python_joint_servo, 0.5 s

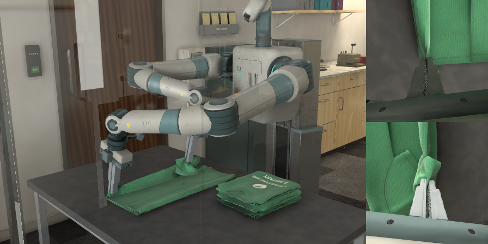R joints 89 4 -101 120 85 -95 112, 410 17 81, 9 -22 -97, 6 -97 23, 5. L joints 79 22 -87 71 87 -73 -116, 738 82 41, 6 -22 -97, -27 93 -23, 4. Torso joints 665. Base. Camera 1114 1440 610, -42 -88 -23, -90 44 -2
right.servo_j([1.561, 0.073, -1.758, 2.091, 1.484, -1.656, 1.956])
right.gripper.move(0.005)
left.servo_j([1.383, 0.388, -1.520, 1.240, 1.512, -1.280, -2.028])
left.gripper.move(0.004)
torso.move(0.665)
base.move(0.000, 0.000, 0.000)

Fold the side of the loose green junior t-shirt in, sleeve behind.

right.servo_j([1.574, 0.229, -1.720, 2.175, 1.487, -1.597, 1.710])
right.gripper.move(0.006)
left.servo_j([1.418, 0.302, -1.551, 1.159, 1.501, -1.357, -2.011])
left.gripper.move(0.000)
